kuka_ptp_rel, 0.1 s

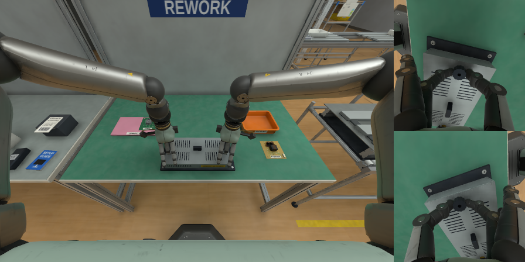R joints 110 30 -115 111 -70 11 4, 488 -137 68, -1 0 -100, -97 25 1, 17, tips 0 -18 144, 23 85 142, 0 17 146, -23 84 142. L joints 118 25 -126 112 -59 16 1, 488 129 68, -1 -1 -100, 99 15 -1, 17, tips 0 18 144, 23 -88 141, 0 -17 145, -23 -85 142. Torso joints 656. Base. Head 0 48. Camera 136 0 580, 67 0 -75, 0 -100 0

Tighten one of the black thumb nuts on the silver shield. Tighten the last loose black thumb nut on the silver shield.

R: PTP_REL {A1 -0.85, A2 0.45, A3 1.36, A4 0.27, A5 -1.07, A6 -0.93, A7 12.80}
R: GRIP(2.8)
R: SET_ring({ring_x 0.0, ring_y -2.4, ring_z 1.4})
L: PTP_REL {A1 0.60, A2 -0.62, A3 -0.85, A4 0.12, A5 0.82, A6 0.16, A7 -12.22}
L: GRIP(3.0)
L: SET_ring({ring_x 0.0, ring_y -3.6, ring_z -1.7})
